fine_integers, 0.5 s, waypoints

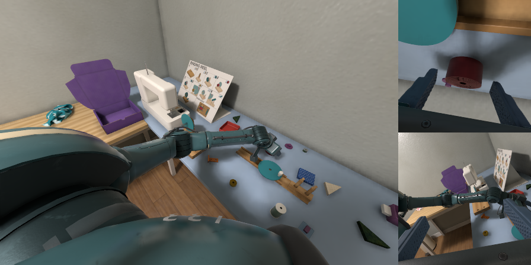R 363 -256 354, 24 97 -7, 93 -25 -27, 110. L 645 -25 42, 61 -33 -72, 47 88 -1, 78. Base. Head 32 43. Camera 100 44 537, 62 39 -68, 53 -85 0
36345,-25603,35395,-15368,-8945,-11582,11000,64531,-2547,4168,5755,23192,-2435,7800,0,0,0,5602,7461

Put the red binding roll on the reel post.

36341,-25607,35396,-15368,-8946,-11582,11000,66360,-3526,1613,5749,23183,-2428,7800,-4,-10,0,5597,7460
